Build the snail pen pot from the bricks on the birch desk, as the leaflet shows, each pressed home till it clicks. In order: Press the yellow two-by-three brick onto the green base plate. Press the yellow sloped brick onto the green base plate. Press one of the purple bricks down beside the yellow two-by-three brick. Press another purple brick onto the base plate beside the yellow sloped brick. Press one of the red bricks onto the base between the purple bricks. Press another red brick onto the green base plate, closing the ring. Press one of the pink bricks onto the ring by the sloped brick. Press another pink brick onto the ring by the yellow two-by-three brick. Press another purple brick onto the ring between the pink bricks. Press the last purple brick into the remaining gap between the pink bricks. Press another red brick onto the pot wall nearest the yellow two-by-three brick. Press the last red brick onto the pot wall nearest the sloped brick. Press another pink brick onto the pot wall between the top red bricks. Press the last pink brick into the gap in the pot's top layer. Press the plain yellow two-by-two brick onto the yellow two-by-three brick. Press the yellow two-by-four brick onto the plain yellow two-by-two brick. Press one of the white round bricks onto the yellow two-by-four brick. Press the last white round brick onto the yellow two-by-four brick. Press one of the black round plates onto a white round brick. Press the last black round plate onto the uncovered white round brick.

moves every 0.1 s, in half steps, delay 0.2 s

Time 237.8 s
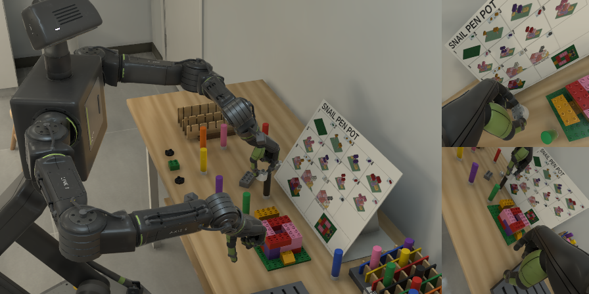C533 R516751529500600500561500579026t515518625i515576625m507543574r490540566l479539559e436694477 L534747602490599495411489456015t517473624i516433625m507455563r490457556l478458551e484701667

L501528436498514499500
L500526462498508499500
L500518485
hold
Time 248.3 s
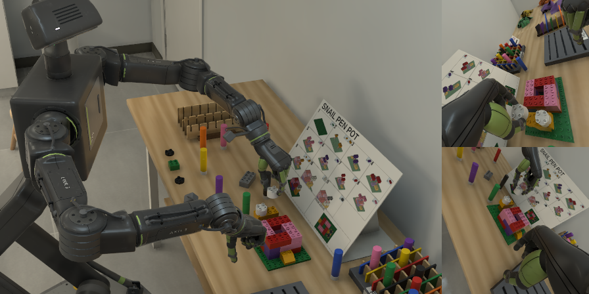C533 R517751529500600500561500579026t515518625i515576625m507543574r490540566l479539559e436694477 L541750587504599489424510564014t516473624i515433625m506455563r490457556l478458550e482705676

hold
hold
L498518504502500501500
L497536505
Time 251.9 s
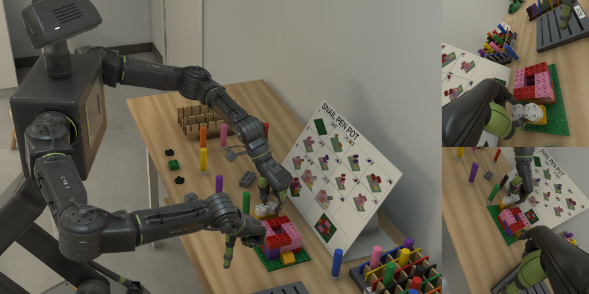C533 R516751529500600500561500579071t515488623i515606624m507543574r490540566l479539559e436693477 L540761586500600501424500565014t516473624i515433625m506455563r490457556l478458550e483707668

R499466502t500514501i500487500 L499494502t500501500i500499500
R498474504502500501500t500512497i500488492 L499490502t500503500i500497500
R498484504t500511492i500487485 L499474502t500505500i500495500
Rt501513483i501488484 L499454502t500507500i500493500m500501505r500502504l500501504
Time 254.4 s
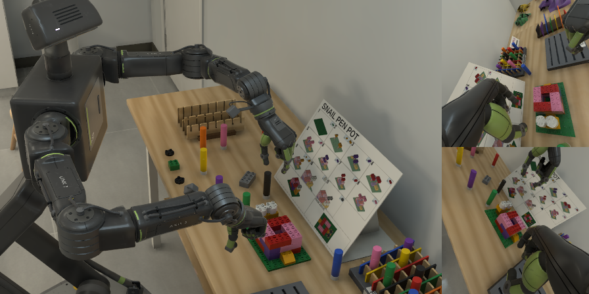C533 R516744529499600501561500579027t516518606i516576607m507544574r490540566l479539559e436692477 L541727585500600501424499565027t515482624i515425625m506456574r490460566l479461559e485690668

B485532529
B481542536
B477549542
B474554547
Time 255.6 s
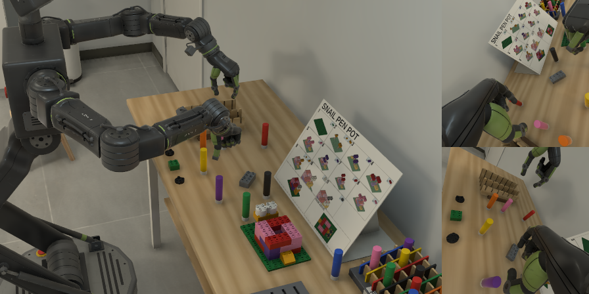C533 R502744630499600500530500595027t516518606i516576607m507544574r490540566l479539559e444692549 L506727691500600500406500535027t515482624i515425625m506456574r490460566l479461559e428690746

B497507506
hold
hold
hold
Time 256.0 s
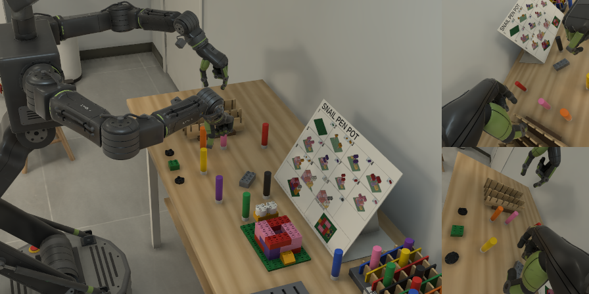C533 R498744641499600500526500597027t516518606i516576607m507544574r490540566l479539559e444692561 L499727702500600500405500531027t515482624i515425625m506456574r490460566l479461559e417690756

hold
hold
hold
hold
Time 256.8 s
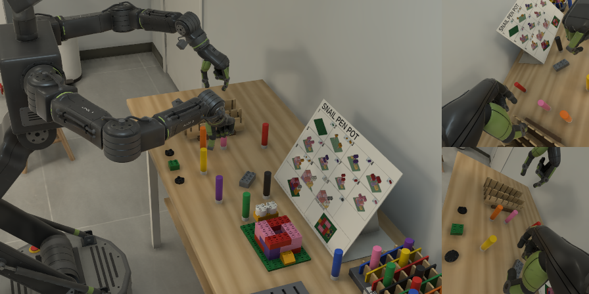C533 R498745640499600500528500596027t516518606i516576607m507544574r490540566l479539559e443692561 L500727701499600501405499531027t515482624i515425625m506456574r490460566l479461559e417690756

R440526567500542500500
R433534575500546500500e522524528
R433540575500548500500e530554545
R431544578500552500500
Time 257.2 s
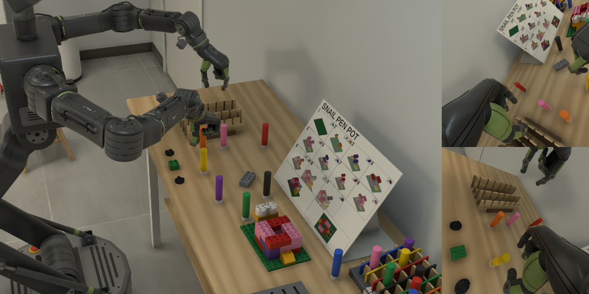C533 R487750653499600500554501584027t516518606i516576607m507544574r490540566l479539559e444693562 L500727701499600501405499531027t515482624i515425625m506456574r490460566l479461559e417690756

R429544582501556498500
R431542583501554498500
R438540573501548498500
R446538559499540497500
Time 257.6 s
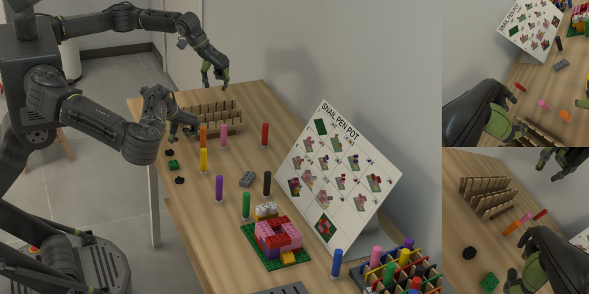C533 R471760670499600500582500557027t516518606i516576607m507544574r490540566l479539559e453705576 L500727701499600501405499531027t515482624i515425625m506456574r490460566l479461559e417690756

R461536542498528499500e512538578
R476528524500516500500
R490512508
hold
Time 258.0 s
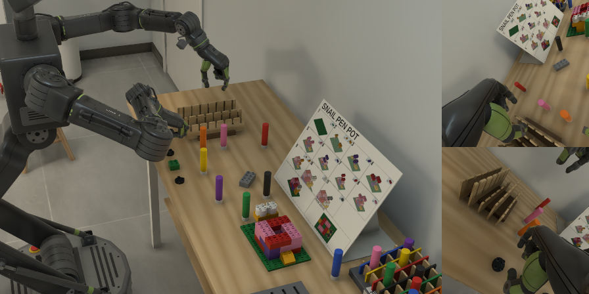C533 R462769681500600500594500534027t516518606i516576607m507544574r490540566l479539559e458716597 L500727701499600501405499531027t515482624i515425625m506456574r490460566l479461559e417690756

hold
hold
hold
R497530501498500499500
R494560499
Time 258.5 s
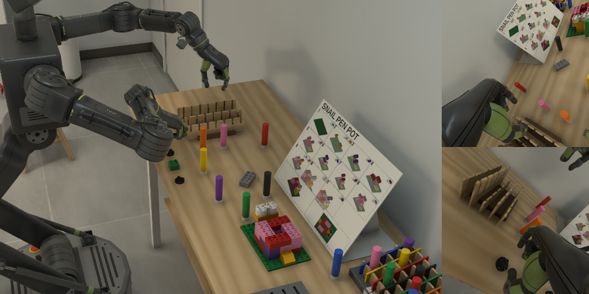C533 R461770682500600501595500532027t516518606i516576607m507544574r490540566l479539559e458718599 L500727701499600501405499531027t515482624i515425625m506456574r490460566l479461559e417690756

R495560497
R498542499500500500500
R498526499
R498516499e499502502
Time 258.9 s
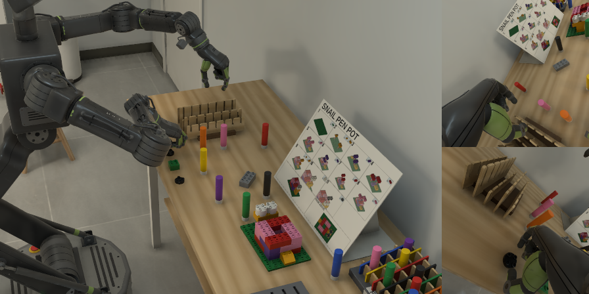C533 R461779682500600500595500532027t516518606i516576607m507544574r490540566l479539559e456723599 L500727701499600501405499531027t515482624i515425625m506456574r490460566l479461559e417690756

R497506501
hold
hold
Rt501505500i501496501
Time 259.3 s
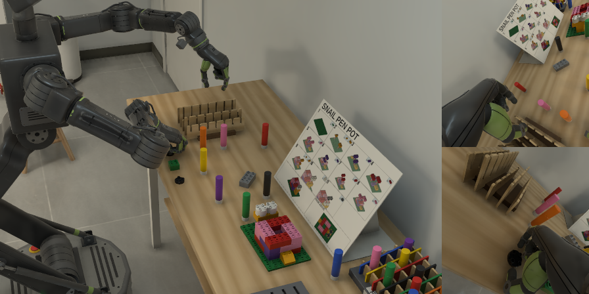C533 R461783682500600500595500532027t516518606i516576607m507544574r490540566l479539559e455724599 L499727701500600501405499531027t515482624i515425625m506456574r490460566l479461559e417690756

hold
Ri501495500
Ri500495500
Rt500501500
Ri500496501
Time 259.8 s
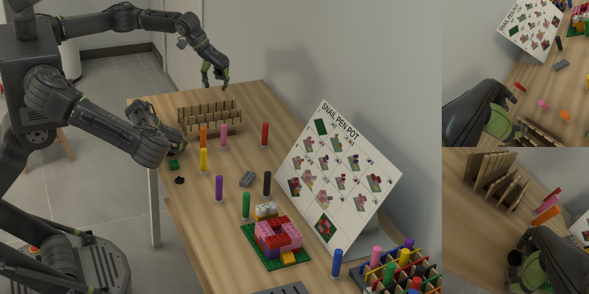C533 R461783682501600500595499532021t517522606i517572607m507544574r490540566l479539559e455724599 L500727701499600501405499531027t515482624i515425625m506456574r490460566l479461559e417690756

Rt500503500i500496501
Ri500496501
Rt500501500i500499500
Rt501504499i501496499m500500497r500501498l500501498
Rt501508498i501493497r500500497l501500497
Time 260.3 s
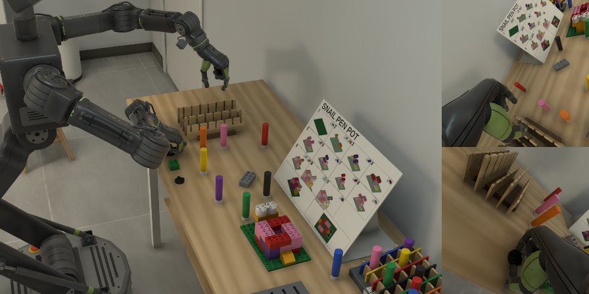C533 R461783682501600500595499532016t516524606i517567607m507544574r490540566l479539559e455724599 L500727701499600501405499531027t515482624i515425625m506456574r490460566l479461559e417690756

Rt501508498i501492497m500500497r500500497l501501497
Rt501509498i501491497m500500497r500500497l501501497
Rm500500497r500500497
Rm500500497r500500497l500500498
Ri502490497m500500497r500500497l500500498
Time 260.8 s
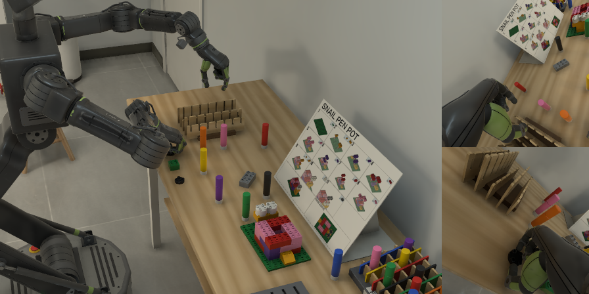C533 R461783682500600500595500532015t517525606i517567607m507544571r490540563l479540556e455724599 L500727701499600501405499531027t515482624i515425625m506456574r490460566l479461559e417690756

hold
R499498497m500500497r500501497l500501498
R503474493499504502500
R511446481499510502500m500500497l500501498
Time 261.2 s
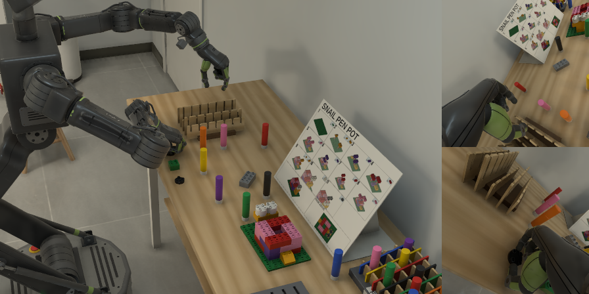C533 R461783682500600500595500532015t517525606i518567607m507544567r490540559l479540553e455724599 L500727701499600501405499531027t515482624i515425625m506456574r490460566l479461559e417690756

R529422456500522500500t500509496m500501498r499501499
R545410435499532502500e507448455
R555406424499538502500e505442452
R555410424499538502500t501509496r500502499e499448453
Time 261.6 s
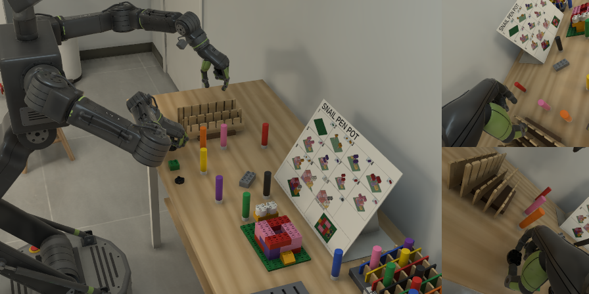C533 R464773677499600500597501524015t517525607i518567608m507544564r490541557l478541551e456719595 L500727701499600501405499531027t515482624i515425625m506456574r490460566l479461559e417690756

R557420418498542504500e494454451
R562434412498544504500
R568460404498548504500
R574488397500552504500
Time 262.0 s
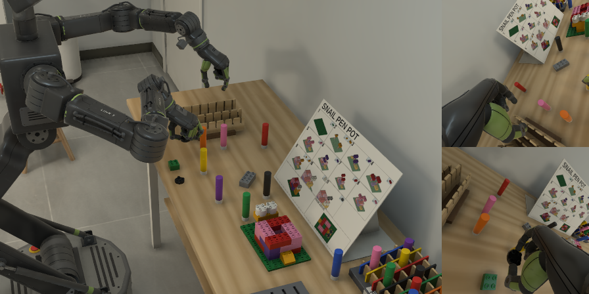C533 R477754659497600500600503494015t517525607i518567608m507545563r490543556l478541551e456708584 L500727701499600501405499531027t515482624i515425625m506456574r490460566l479461559e417690756

R575500394501552503500
R573502393499552502500e482490467
R573502393499552502500e487490476
R574502396501552503500e491494485
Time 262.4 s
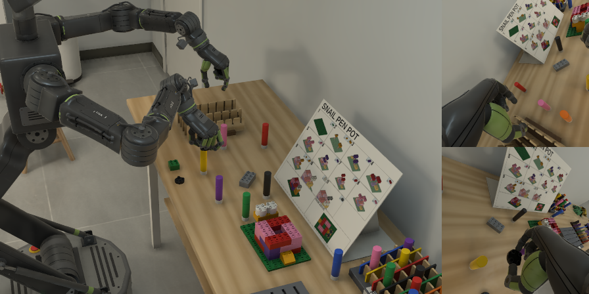C533 R493750637494600502590506458015t517525607i518567608m507545563r490543556l478541551e451704573 L500727701499600501405499531027t515482624i515425625m506456574r490460566l479461559e417690756

R573504395502552501500e498494495
R573506395502552501500e503496503
R573508395502552501500e512500517
R571510398502552501500e518500528
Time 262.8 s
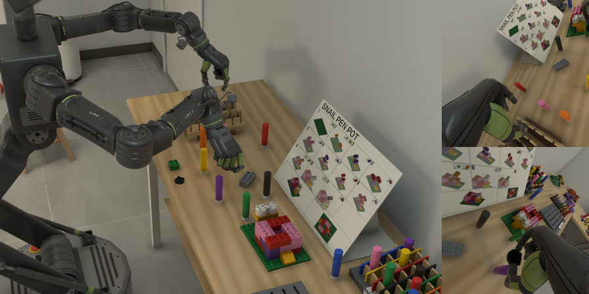C533 R510752614493600505566509426015t517525607i518567608m507545563r490543556l478541551e449702569 L500727701499600501405499531027t515482624i515425625m506456574r490460566l479461559e417690756

R564510408500546500500
R554510421501538498500
R539516443499528497500
R526518463498520499500
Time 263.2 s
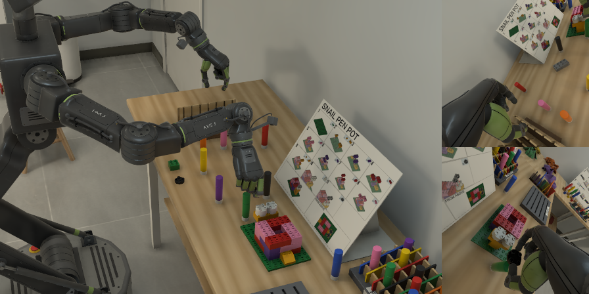C533 R526754591493599510533512406015t517525607i518567608m507545563r490543556l478541551e452702574 L500727701500600501405499531027t515482624i515425625m506456574r490460566l479461559e417690756

R512512483
R501502498499502497500
hold
R497496501
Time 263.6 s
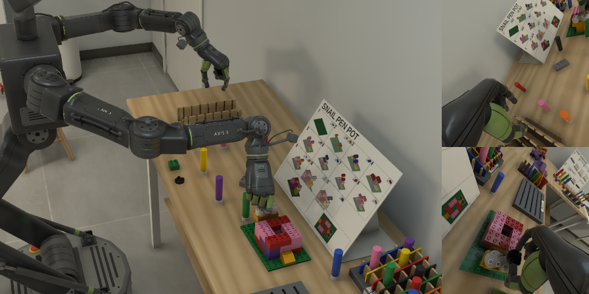C533 R533758582495599511518512402015t517525607i518567608m507545563r490543556l478541551e456703582 L500727701499600501405499531027t515482624i515425625m506456574r490460566l479461559e417690756

hold
hold
R495498506510494498500
R491502511518490495500
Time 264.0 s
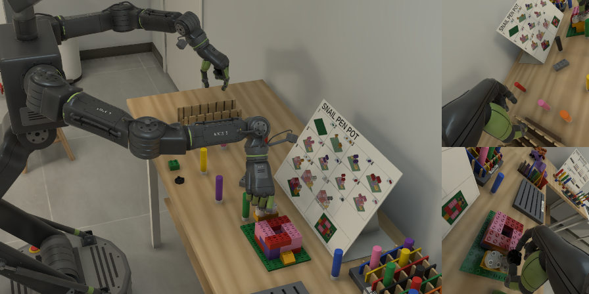C533 R533758582496599511518512402015t517525607i518567608m507545563r490543556l478541551e456703581 L500727701499600501405499531027t515482624i515425625m506456574r490460566l479461559e417690756

R490504507513494495500
R495508502
R497508501
R496508505
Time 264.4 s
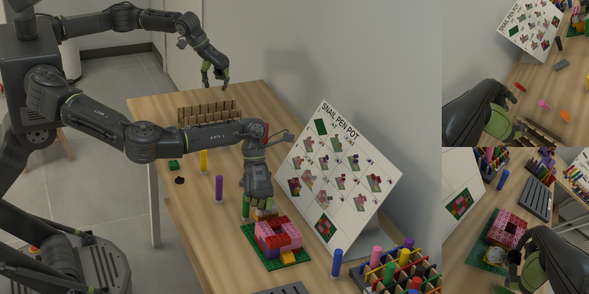C533 R532759584497598519522519404015t517525607i518567608m507545563r490543556l478541551e453704577 L500727701499600501405499531027t515482624i515425625m506456574r490460566l479461559e417690756

R494504508
R493502510496500498500
R494500508486500496500
R497500505479500493500
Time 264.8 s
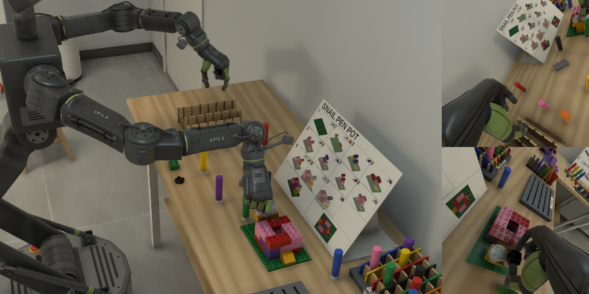C533 R532761584498598520522520405015t517525607i518567608m507545563r490543556l478541551e453705577 L500727701499600501405499531027t515482624i515425625m506456574r490460566l479461559e417690756

R499500502485500495500
R498502499
hold
hold
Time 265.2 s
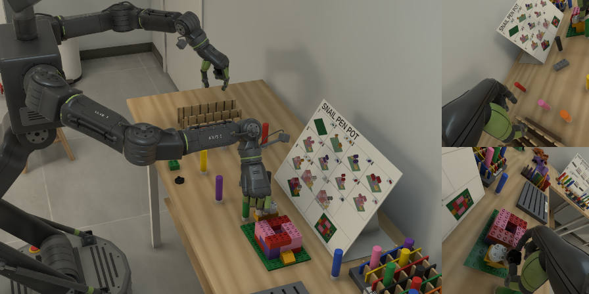C533 R532762585501600509523509403015t517526606i518567608m507545563r490543556l478541551e453705577 L500727701499600501405499531027t515482624i515425625m506456574r490460566l479461559e417690756

R497498501t500504499i500495498
R498494504t500501500i500499500
R498488504t500498500i500502500
R498478504t500495501i500505500
R497468503t499490501i499512499m500499503r500499502l500499501
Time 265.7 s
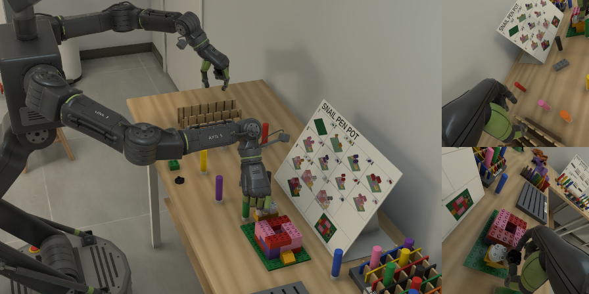C533 R532761585501600509523508403015t517526607i517567608m507545563r490543556l478541551e453705577 L500727701499600501405499531027t515482624i515425625m506456574r490460566l479461559e417690756

R496462500t498486510i498519513m500500506r500496504l501497503
R500466491498500499500t498485515i498515517m500500506r500499505l500498505
R503474479496500500500t499488514m500500506r500499503
R508484464490500502500t501493508i500503505m500499505r500500502l500500502
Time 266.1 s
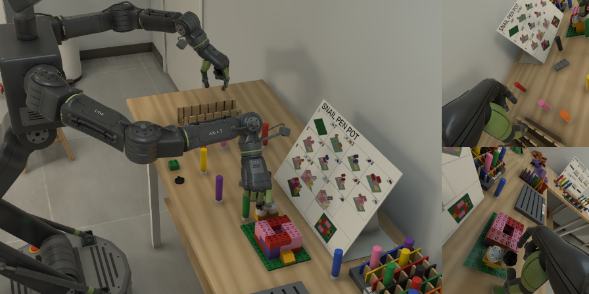C533 R532756585501600509523508403031t516516610i516580612m507544566r490542558l478540552e453703577 L500727701499600501405499531027t515482624i515425625m506456574r490460566l479461559e417690756

R511492452488500503500t501499502m500499504r500501503l501500502e508490512
R510496458490500502500t500499501r500501504e506492511
R506498472494500499500t499499500e504494506
R501506489r500500502l500500502e505500504
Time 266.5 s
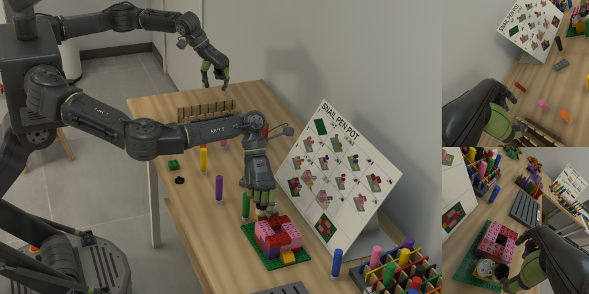C533 R534753577500600503523503403048t516504624i515590626m507543573r490541562l478539556e454701577 L500727701499600501405499531027t515482624i515425625m506456574r490460566l479461559e417690756

R496512498498500499500r500499501e502506505
R497520503l500500502e502514510
R498526504r500499501
R499524502
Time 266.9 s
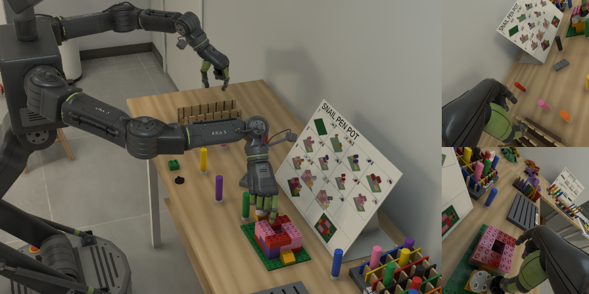C533 R535755573500600500523500403048t515503624i515590626m507543574r490541565l479539559e455701578 L500727701499600501405499531027t515482624i515425625m506456574r490460566l479461559e417690756

R499524502
hold
R497520501t502502501
R497504503
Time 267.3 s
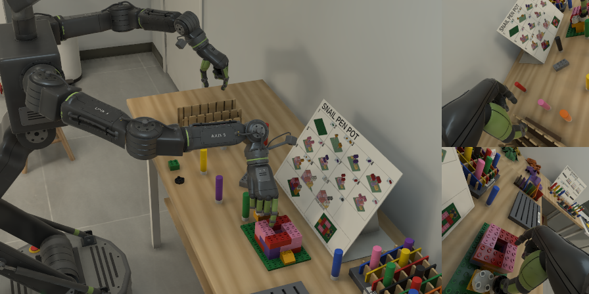C533 R536757574501600501523501403049t514502624i515590626m507543574r490540566l479539560e455703579 L499726701500600501405500531027t515482624i515425625m506456574r490460566l479461559e417690756

R495488502
R495476502
R493470501
hold
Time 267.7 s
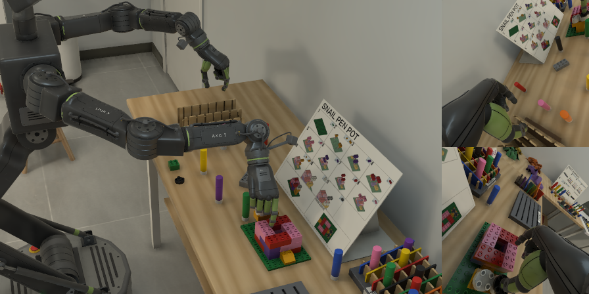C533 R536757574499600501523502403048t515503625i515590626m507543574r490540566l479539560e455702579 L500727701499600501405499531027t515482624i515425625m506456574r490460566l479461559e417690756

R495490502t500499500
hold
hold
R491478511500496500500t500500499i500498497
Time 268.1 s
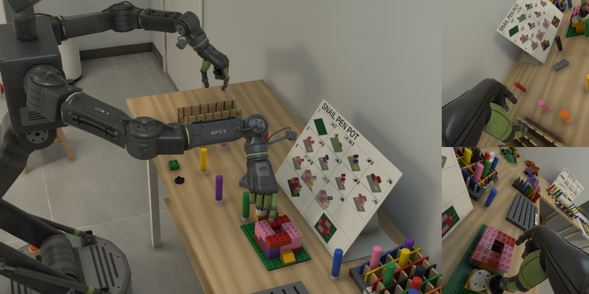C533 R535753574500600500523500403048t516504625i515590626m507543574r490540566l479539560e454701578 L499727701500600501405499531027t515482624i515425625m506456574r490460566l479461559e417690756

R475460526500490500500t500506494i500489484
R453468549500478500500t500510485i501489482
R434484571500470500500t500510484i501491487e468496450
R423492581502466501500i501498495
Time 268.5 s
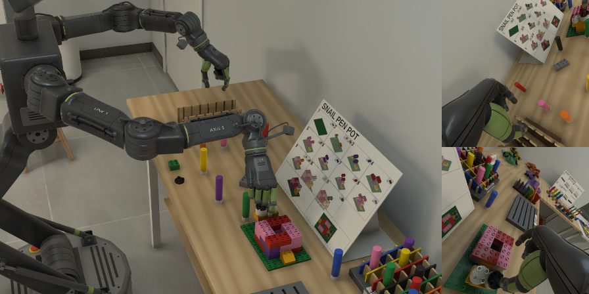C533 R533749576500600499526500404043t516505623i515584621m507543574r490540566l479539560e453700575 L500727701499600501405499531027t515482624i515425625m506456574r490460566l479461559e417690756

R422494583502464501500t500502496i500501500
R424496584502464501500t500503499i500498499r500500499l500500499
R425496582501466503500t500502499i500499500r499500500l501500500
R424496584501466503500t500503500i500496499r500500499l500500499
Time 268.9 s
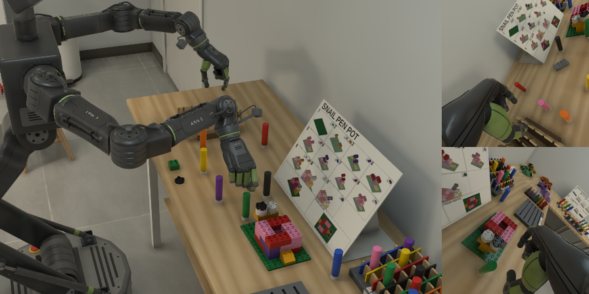C533 R518747593501600500550499413029t516515608i516577608m507543574r490540566l479539560e446700564 L500727701499600501405499531027t515482624i515425625m506456574r490460566l479461559e417690756

R422496583501464503500t501507498i501493498m500500497r500500497l500501498e497496497
R422496583502464501500t500500499i500501500m500500501r500500501l500500501
R424500584500466500500r500500501
R428520581499466502500r500500502l500500501
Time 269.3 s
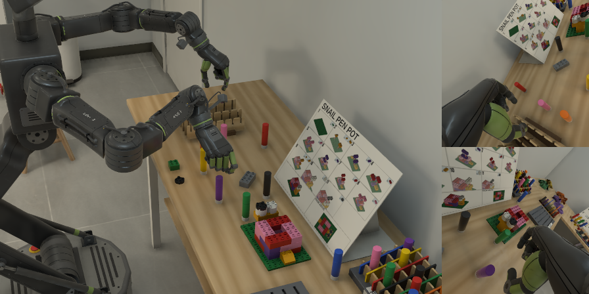C533 R501746610500600500571500429023t516519607i517573607m507543573r490540565l478539558e444700562 L500727701499600501405499531027t515482624i515425625m506456574r490460566l479461559e417690756

R432538577501468503500
R435556569501470503500
R440564563500472500500l501500500e512530526
R448562555500476500500
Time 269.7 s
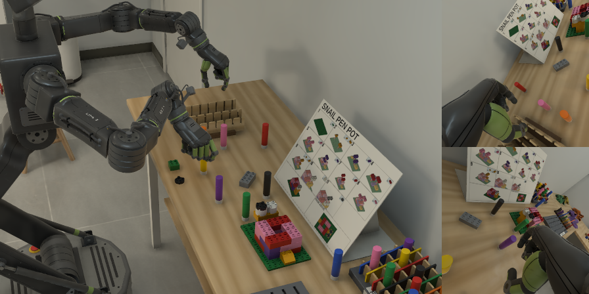C533 R485751627500600500586500449026t516518606i516576607m507543575r490540566l478539559e446703565 L500727701499600501405499531027t515482624i515425625m506456574r490460566l479461559e417690756

R457554546500480500500
R467548533502486501500
R480536519500492500500
R490518508500496500500
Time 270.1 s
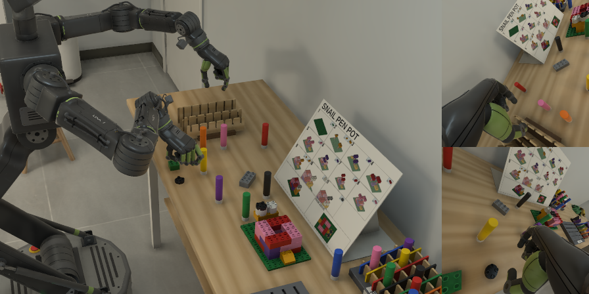C533 R474764639500600500594500466027t516518606i516576607m507543575r490540566l479539559e448710571 L500727701499600501405499531027t515482624i515425625m506456574r490460566l479461559e417690756

hold
hold
hold
R499498502
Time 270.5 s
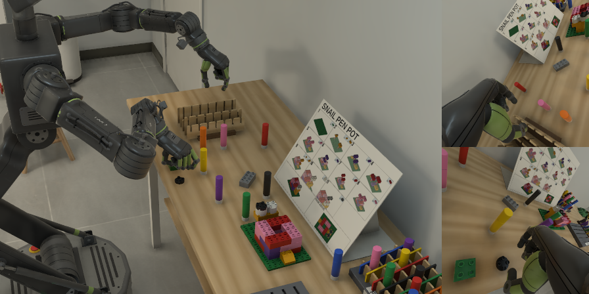C533 R472769642500600500595500470027t516518606i516576607m507543575r490540566l479539559e448713573 L500727701499600501405499531027t515482624i515425625m506456574r490460566l479461559e417690756

R497516503
R495546502
R493560501
R496552500e497518507
R497534501499500497500
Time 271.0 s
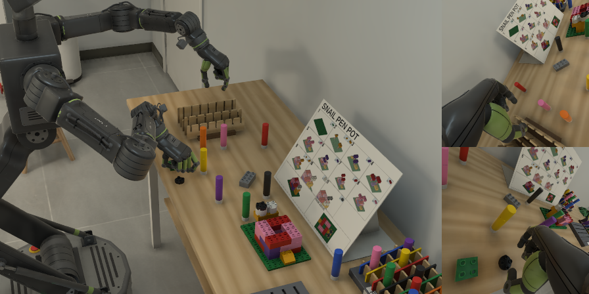C533 R471774642500600500595500470027t516518606i516576607m507543575r490540566l479539559e448716573 L500727701499600501405499531027t515482624i515425625m506456574r490460566l479461559e417690756

R497518501
R496510500
hold
R498502499
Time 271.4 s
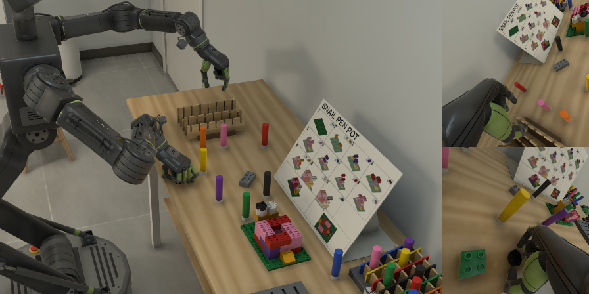C533 R471783642500600500595500470027t516518606i516576607m507543575r490540566l479539559e447719574 L500727701499600501405499531027t515482624i515425625m506456574r490460566l479461559e417690756

hold
Ri500499501
Rt501504500i500495500
hold
Rt501504500i501495500
Rt501503500i501496500
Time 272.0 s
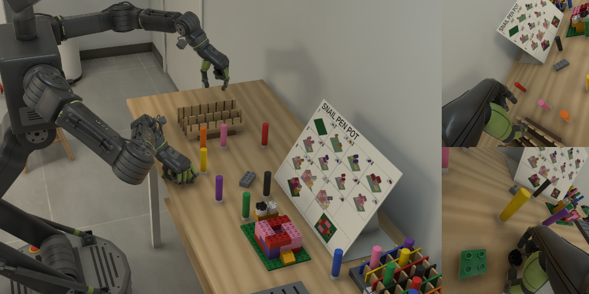C533 R471783642501600500595499470026t516518606i516575607m507543575r490540566l479539559e447719574 L500727701499600501405499531027t515482624i515425625m506456574r490460566l479461559e417690756

Ri500496501
Rt500499501i500496501
Rt499497501i500496501
Ri501495500
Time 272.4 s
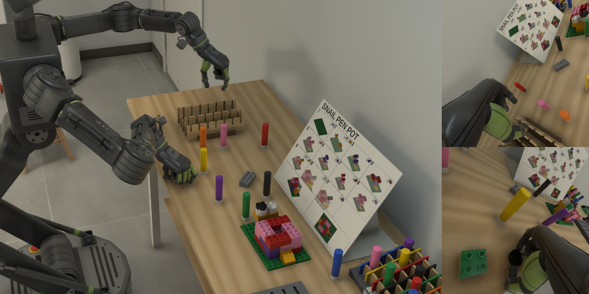C533 R471783642501600500595499470018t517522606i517569607m507543575r490540566l479539559e447719574 L500727701499600501405499531027t515482624i515425625m506456574r490460566l479461559e417690756

Rt500497500i501495500
Rt501500500i500500501
Rt501504499i500498499m500500498r500500499l500500499
Rt501509499i501496498m500500497r500500497l500500497
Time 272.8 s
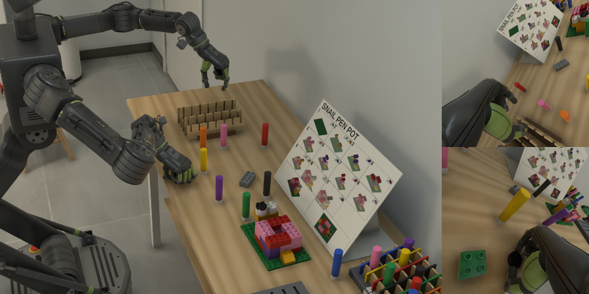C533 R471783642501600500595499470019t516520606i518564607m507543575r490540566l479539559e447719574 L500727701499600501405499531027t515482624i515425625m506456574r490460566l479461559e417690756

Rt500510498i501493497m500500497
Rt500508498m500500497r500500497l501500497
Rt500508498i501489496m500500497r500500497l501501498
Rm500500497l501501498
